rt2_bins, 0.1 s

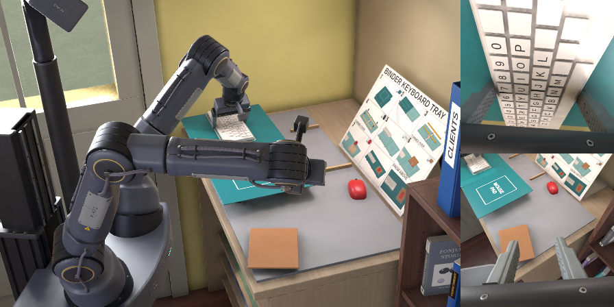R 541 -85 377, 7 79 -62, 100 -9 0, 44. L 235 699 78, -21 42 -88, -90 -43 0, 100. Base. Camera 622 -1223 1111, -17 84 -51, 98 17 -6

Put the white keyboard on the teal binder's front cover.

0 128 128 128 128 128 128 153 128 128 128 128 127 128 1 128 128 128
